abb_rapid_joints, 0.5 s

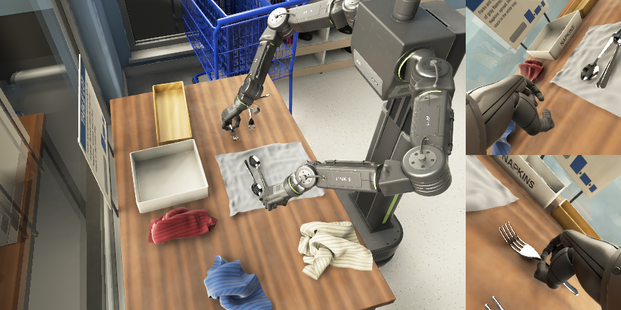R joints 61 45 -100 88 25 -42 77, 550 -213 803, 0 0 -100, 100 3 0, 0, tips 15 30 90, 16 44 92, 6 37 56, -8 34 51, -18 33 45. L joints 79 62 -109 103 48 -32 46, 525 264 902, 0 0 -100, -94 33 0, 10, tips 14 -24 91, 15 -55 92, 5 -37 62, -8 -34 55, -17 -33 49. Torso joints 796. Base. Camera 789 919 1906, -14 -66 -74, -97 24 -3
T_ROB_R: MoveAbsJ [61.1,44.6,-100.1,88.1,25.1,-42.4,77.3], vmax, fine, tool0;
T_ROB_R: g_MoveTo 0.0;
T_ROB_R: Set_thumb [14.9,29.7,90.0];
T_ROB_R: Set_index [16.2,44.4,91.8];
T_ROB_R: Set_middle [5.7,36.8,55.6];
T_ROB_R: Set_ring [-8.2,33.7,50.6];
T_ROB_R: Set_little [-17.8,33.2,45.4];
T_ROB_L: MoveAbsJ [79.2,62.4,-109.2,103.5,48.1,-32.4,46.0], vmax, fine, tool0;
T_ROB_L: g_MoveTo 9.7;
T_ROB_L: Set_thumb [14.3,-23.5,90.6];
T_ROB_L: Set_index [14.9,-55.0,91.7];
T_ROB_L: Set_middle [5.1,-36.6,61.9];
T_ROB_L: Set_ring [-7.9,-33.8,55.0];
T_ROB_L: Set_little [-17.5,-33.0,49.5];
Set_torso [795.6];
Set_base [0.0,0.0,0.0];

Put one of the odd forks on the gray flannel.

T_ROB_R: MoveAbsJ [61.9,45.4,-100.0,89.7,25.9,-43.3,76.7], vmax, fine, tool0;
T_ROB_R: Set_thumb [15.4,33.3,88.4];
T_ROB_R: Set_index [16.8,40.3,89.7];
T_ROB_R: Set_middle [5.8,37.8,53.8];
T_ROB_R: Set_ring [-8.2,34.7,49.2];
T_ROB_R: Set_little [-17.8,34.3,43.9];
T_ROB_L: g_MoveTo 9.2;
T_ROB_L: Set_thumb [14.2,-23.5,90.6];
T_ROB_L: Set_index [15.0,-55.4,91.7];
T_ROB_L: Set_middle [5.1,-36.7,61.7];
T_ROB_L: Set_little [-17.3,-33.0,49.6];
Set_base [0.0,-0.1,0.0];
